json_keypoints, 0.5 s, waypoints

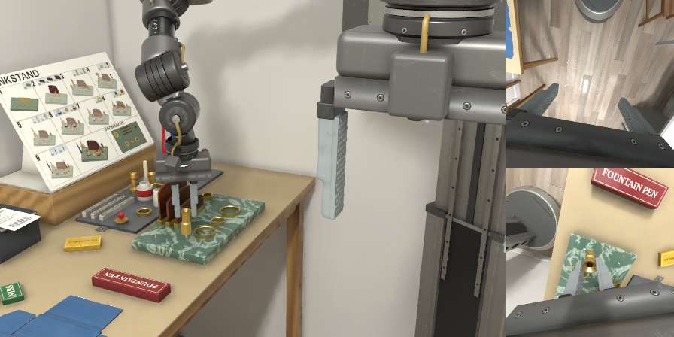R 371 -368 906, 0 0 -100, 90 -44 0, 23. L 569 395 1233, 0 0 -100, -50 87 -1, 110. Base. Camera 858 634 1398, -51 -79 -34, -83 55 -1
{"right": {"points": [370.8, -367.2, 1026.3, 351.6, -358.2, 906.3, 389.8, -377.0, 906.4]}, "left": {"points": [568.6, 396.0, 1353.4, 536.6, 451.9, 1233.1, 601.0, 339.0, 1233.7]}, "base": [0.0, 0.0, 0.000]}

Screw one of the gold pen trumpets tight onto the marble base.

{"right": {"points": [361.3, -357.1, 1013.1, 346.7, -350.5, 893.0, 376.3, -364.6, 893.2]}, "left": {"points": [568.7, 395.7, 1353.2, 536.6, 451.6, 1232.8, 601.1, 338.7, 1233.5]}, "base": [0.2, 0.0, 0.000]}
